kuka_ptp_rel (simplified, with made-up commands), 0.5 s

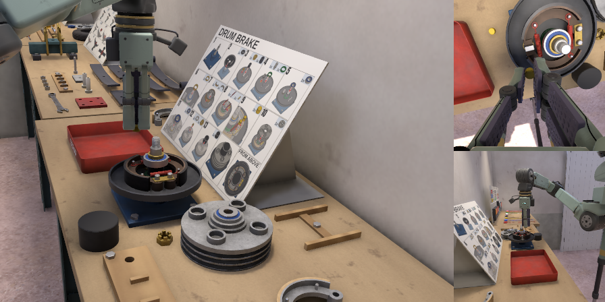R joints 51 116 -68 117 -59 100 64, 586 88 146, 1 -7 -100, 15 -99 8, 11. Torso joints 566. Base. Camera 671 -670 410, 9 92 -39, 100 -7 7

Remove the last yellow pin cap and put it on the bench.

PTP_REL {A1 -7.38, A2 -6.13, A3 -8.58, A4 8.50, A5 -8.51, A6 -7.59, A7 10.42}
GRIP(0.0)
